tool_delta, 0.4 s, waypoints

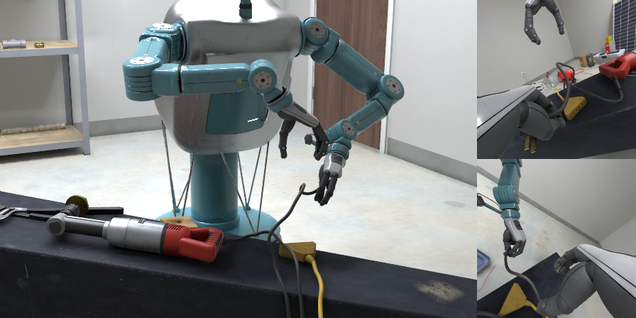R 153 431 1595, -3 100 8, 100 2 7, 66, tips 15 6 124, 21 87 126, 4 87 125. L 220 606 1756, -37 90 -21, -8 19 98, 0, tips 11 -51 118, 20 -42 118, 3 -54 125. Camera 1101, 0 27 96, 100 0 0

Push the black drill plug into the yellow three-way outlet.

R498501510500499493501t500500500i500500500m500500500 L524505524489498529500t507483492i500505499m501512495
